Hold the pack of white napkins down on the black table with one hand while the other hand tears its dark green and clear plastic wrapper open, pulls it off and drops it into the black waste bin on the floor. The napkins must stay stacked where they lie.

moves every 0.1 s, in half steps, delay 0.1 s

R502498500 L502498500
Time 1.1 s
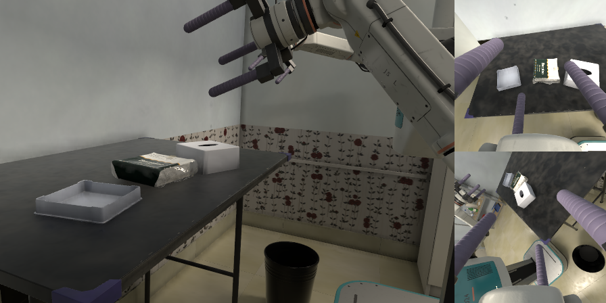C511 R530480550448554434423502563116e658459617 L488488404415539535535490593116e596535341

hold
Re494516505
hold
Re495524507
hold
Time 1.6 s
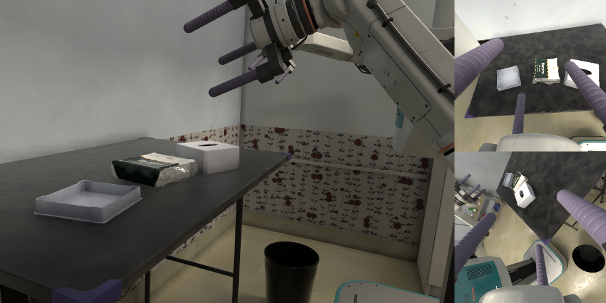C511 R530479550448554434423502563116e657462618 L488488404415539536535490593116e596535341

Re492520505
Re492522505
Re492522505
Re494522505
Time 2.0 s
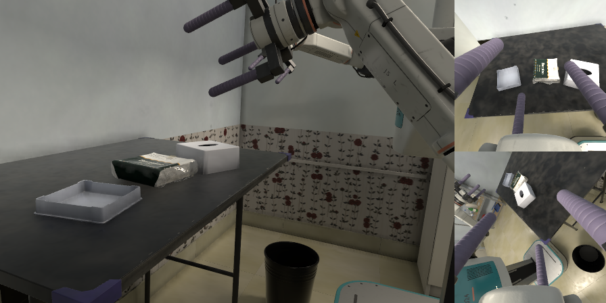C511 R530480550448554434423502563116e655467619 L488488404415539536535490593116e596535341

hold
Re492518503
Re488522503
Re490522503
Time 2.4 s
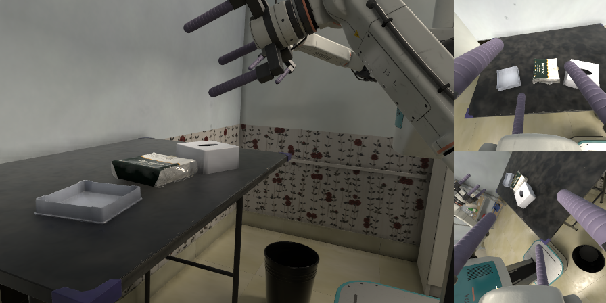C511 R530479550448554434423502563116e654471620 L488488404415539536535490593116e596535341

R492500477500502498460 L500500504498508500460e500492496
R473502436497508494460 L495502509494520499460e501478486
R458502406497512492460 L489504511490528499460e496468482
R454506400497512492460 L487506511490532499460e488472485
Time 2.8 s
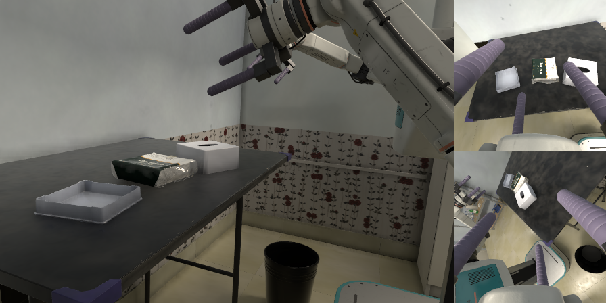C511 R526480541447555435425506566105e645469619 L487489405419541542544493590089e596531339

R454510406495512492460 L489508513490534499460
R457512410495512492460 L491510515490532499460
R457514412495514492476 L491510515490532499460
R457516414495514492500 L493514515490532499479
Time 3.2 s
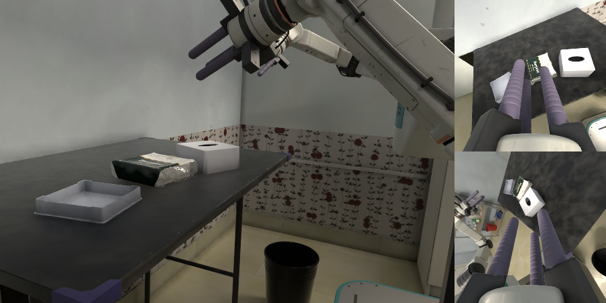C511 R515483520445557439432512572031e628462613 L484491408432546557564500577016e592526337

R457522416497512492500 L493518515490532499500
R458524420497512494500 L494520517490532499500
R456524422495514494500 L494520517490532497500
R456528424495514492500 L496520517488532497500
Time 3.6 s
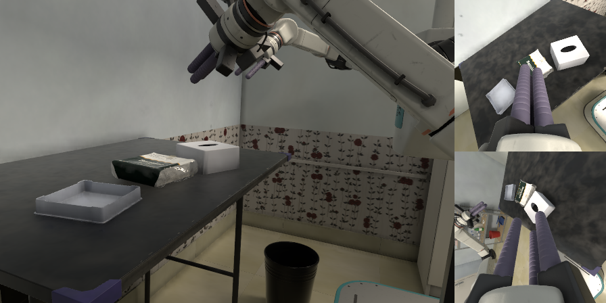C511 R505488501443559442440518578030e612456603 L482496412448552568581504558008e586519335

R456528426495512492500 L495522515488532499500
R458530428495512492500 L495526515490532499500
R459534430497514492500 L496526517490532499500
R457536432497514492500e439484430 L498528516490532499500
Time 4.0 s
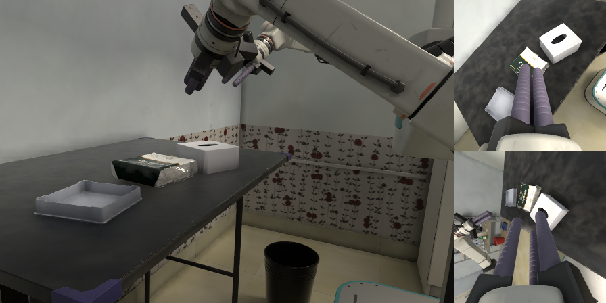C511 R496495484443561446449525582030e597452590 L480502415467558574593507536008e580510334

R457534434495514492500 L497528514490532499500
R457536436495514492500 L497530514488530499500
R457538438497512492500 L496530517488530499500
R458538440497512492500 L498530516490532497500
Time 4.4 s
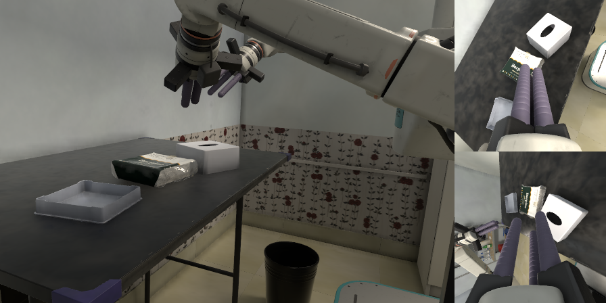C511 R486504469442564449459530586030e584452574 L479509418486565575599508512008e572499334

R458540440495514492500 L497530514490532499500
R458542442495514492500 L497532514490532499500
R458540444497512494500 L497534514488532499500
R456542446497512494500 L500536516488532499500
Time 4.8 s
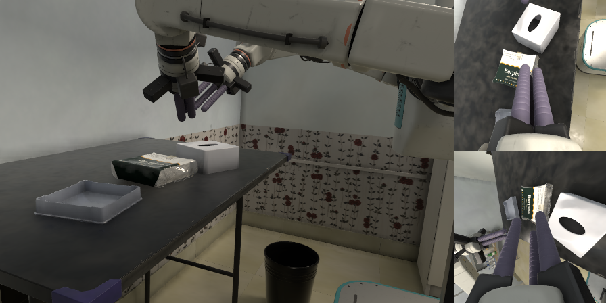C511 R476513455442566453469535588030e575457558 L478516421506571571599506486008e562483338

R455546450498508496500 L502540520490530499500
R449552455 L502548524490530499500
R446558459 L503554528488532499500
R444564464 L505556530488532499500
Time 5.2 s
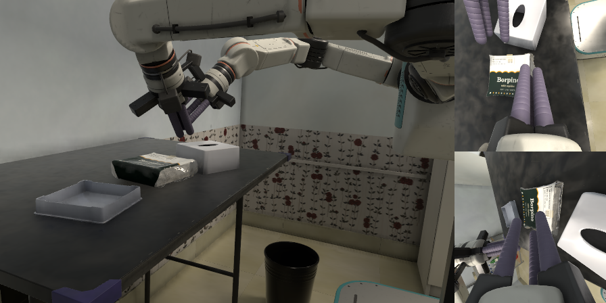C511 R465524443442567454473537589030e568467542 L477527426523576561593503462008e551469347

R455552476 L506544523492524499500
R479524492500502502500 L505520510
L504500502500502502500
hold
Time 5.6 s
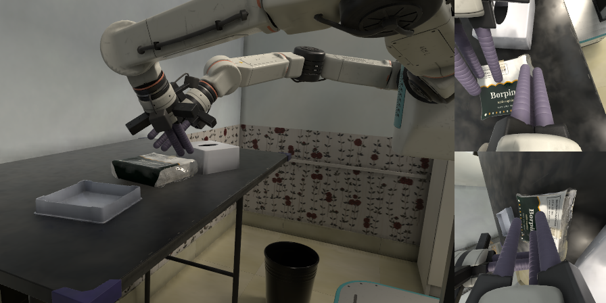C511 R458534439442567455474537589030e566474535 L478535429532578553586500449008e545466353

hold
hold
hold
R502496504 L502494500
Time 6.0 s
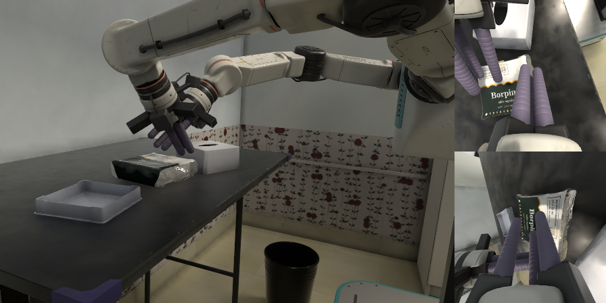C511 R458533439441567455474537589030e566474535 L478535430531578554586500449008e545466353

hold
L504496502
hold
hold
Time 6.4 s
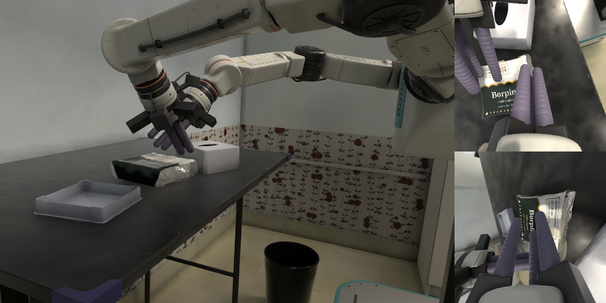C511 R458533439441567455474537589030e566474535 L478534430531579554586500449008e546466353

hold
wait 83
R504500502 L502502500
R504512500 L504526500498500500500
R504524500 L504552500
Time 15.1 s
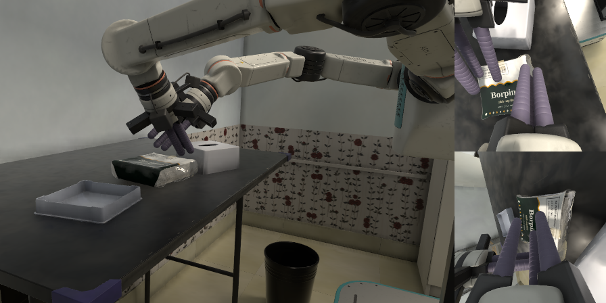C511 R458534439441567455474537589030e566475535 L478537429531579553586500449008e545467353

R502526500 L504558500
R502518500 L502548500
R504506500 L502526502
hold
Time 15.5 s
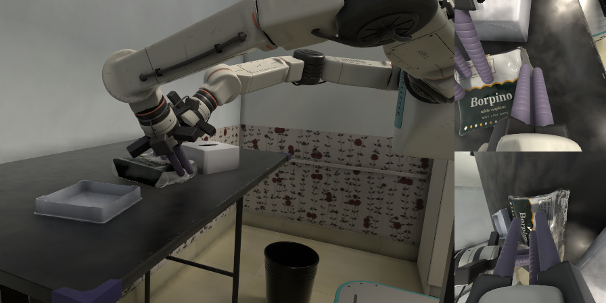C511 R457539439441567455474537589030e566477535 L478547429531579553586500449008e543469354

L504498500
hold
R504498502
hold
hold
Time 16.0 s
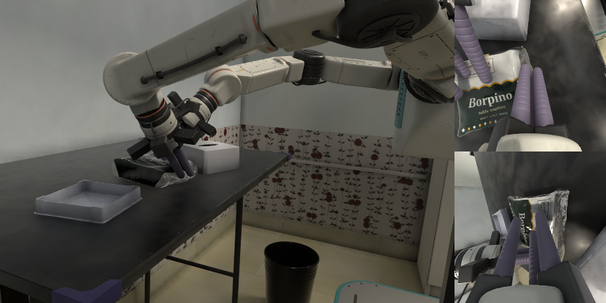C511 R458539439441567455474537589030e566477535 L478547429531579553586500449008e544469354

L504496502
hold
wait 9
R502502502
R502508502
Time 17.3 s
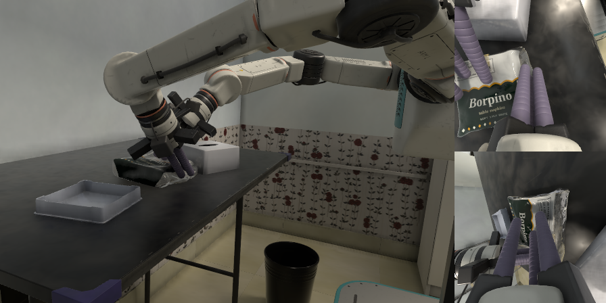C511 R458539439441567455474537589030e566477535 L478547429531579553586500449008e544469354

R504512500
R504514500
R504514502
hold
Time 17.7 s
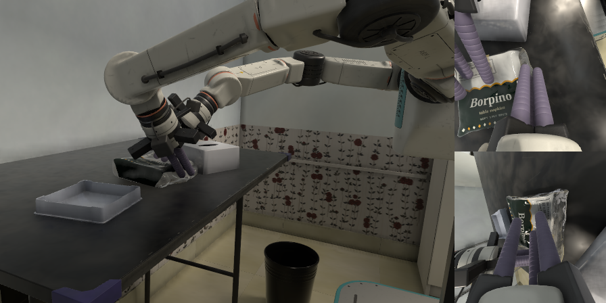C511 R458540439441566455474537589030e566478535 L479547429531579553586500449008e544469354

hold
R502512500
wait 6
L502500502
L502506502
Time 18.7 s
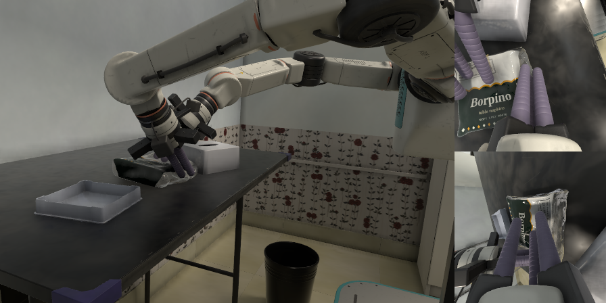C511 R458540439441566454474537589030e566478535 L478547429531579553586500449008e543469354

L502510500
L500512500
L500512500
L502518500
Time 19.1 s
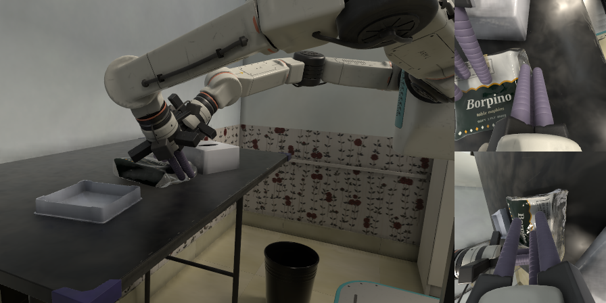C511 R458540439441566454474537589030e566479535 L478549430531579553586500449008e543469354

L502522500
R502514500 L502528498
L502532498
R500516500 L502536498
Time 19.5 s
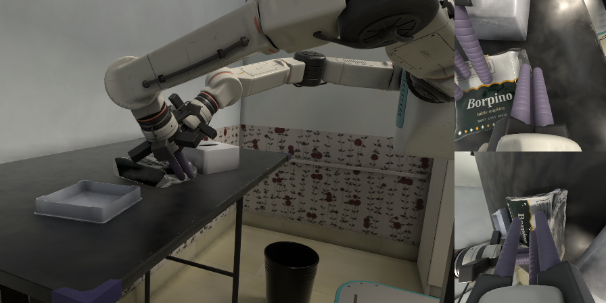C511 R458540439440566455473537589030e565479535 L478549430531578554586501449008e543470354

hold
L502538498
hold
hold
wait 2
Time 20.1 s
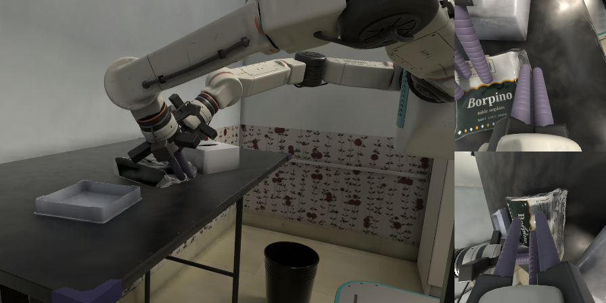C511 R458540439440566454474537589030e565479534 L478549430531578554586501449008e542470355

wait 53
L504538500494498497500
L502538500491488491500
L502538500488478485500
R498514502 L502538500486474481500
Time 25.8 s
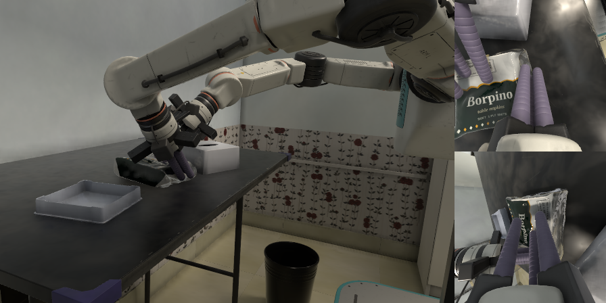C511 R458540439440566454473537589030e565479534 L478549430531578554589496455008e542469355

R496514502 L502538500486472479500
R494516505 L502538500486472479500
R492516505 L502538500486472479500
R493514507 L502538500484472480500
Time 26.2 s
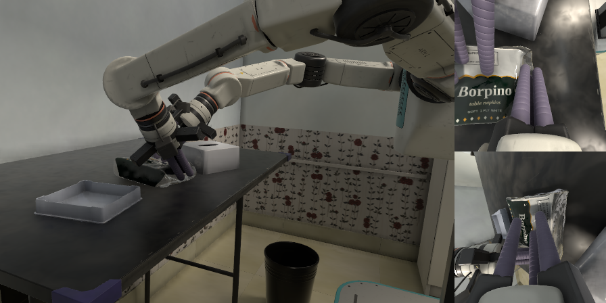C511 R457540439441566454473537589030e565480534 L477549431531578554595481474008e541468356

R493514507 L504538500484472480500
R493516507 L504538498486472477500
R493514507 L504538498486472477500
R493514507 L504538498484470478500
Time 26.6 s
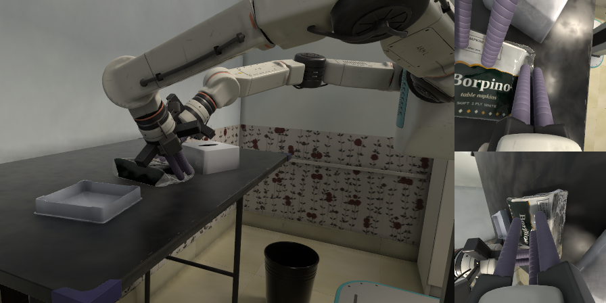C511 R457540440441566454473538589030e565481534 L476549431531578554594467495008e541467357

R493516507 L504538496484470478500
R491514509 L502538496484472478500
L500540496484474480500
L502538496488482485500
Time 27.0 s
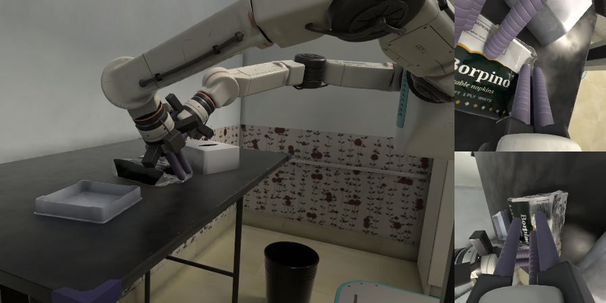C511 R456540440441566454473538589030e565481533 L476549432531578554587454516008e540467359

R495516507502500500500
hold
hold
hold
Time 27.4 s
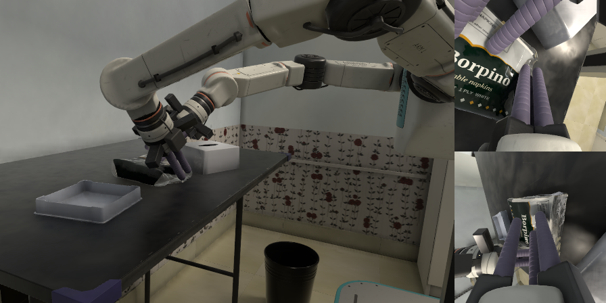C511 R456540440441566453473538588030e565481534 L476549432531578555585451521008e540467359

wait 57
R493516507 L499540494489486489500
R491516509 L497540494484474482500
L497542492482470480500
R491516509 L497544492482470480500
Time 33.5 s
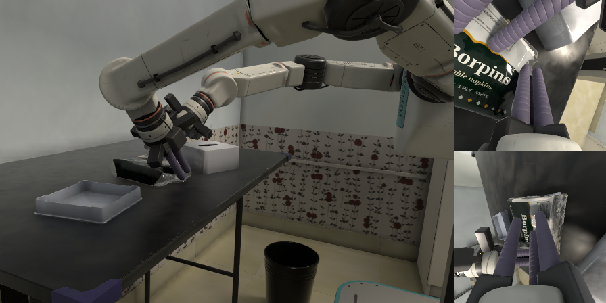C511 R455540441441566453473538588030e565482533 L476549432531577555578446532008e539466360

R491516509 L495544492482470478500
R491514509 L495544492482470478500
L495544492482470480500
R491516509 L497544490482470480500e489494515
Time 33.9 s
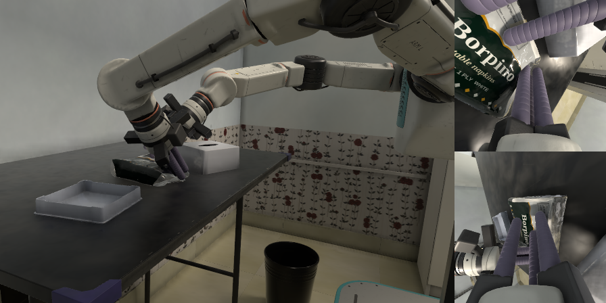C511 R455540441441566453473538588030e565482533 L475549433532577555561439551008e538465361

L497546490482470480500e489496515
L497546490482470480500
R491514509 L497544490482470480500
L499544490482474480500
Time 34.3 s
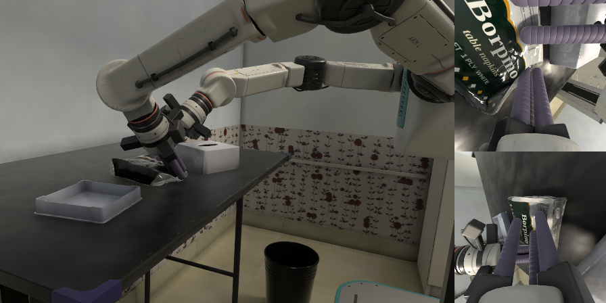C511 R454540441441566453473538588030e565483533 L474549433531577556540436566008e537463363

L501544488484482486500
L501544488
hold
hold
